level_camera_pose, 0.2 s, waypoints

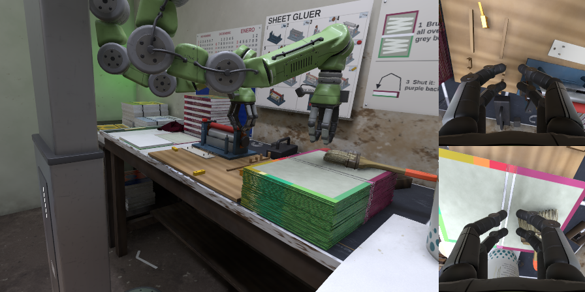R 296 148 735, 0 100 0, 61 0 79, 14, tips 18 -15 147, 18 15 147, -18 15 146, -18 -15 146. L 96 176 1011, 3 100 -3, -78 5 63, 20, tips 18 18 147, 18 -18 146, -18 -18 147, -18 17 147. Base. Camera 1185, 1 25 97, 100 -5 0
R574537434500600500561500579014t500500500i500500500m500500500r500500500 L524544503503600497422505563020t500500500i500500500m500500500r500500500 B500500500

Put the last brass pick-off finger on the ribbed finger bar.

R574537434500600500561500579013 L525553490502600498421503561020i500501500r500499500
